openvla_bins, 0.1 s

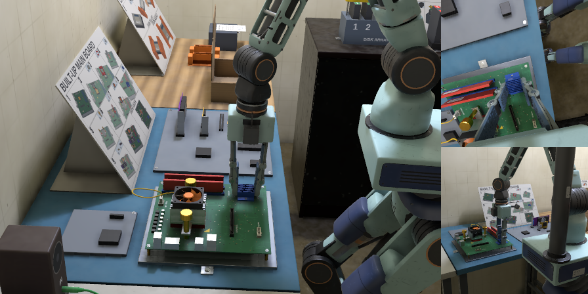R 57 83 1262, -4 88 48, 100 4 0, 34. Base. Camera 727, 3 -88 -48

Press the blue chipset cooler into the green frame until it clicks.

128 129 129 128 128 128 0 128 128 128
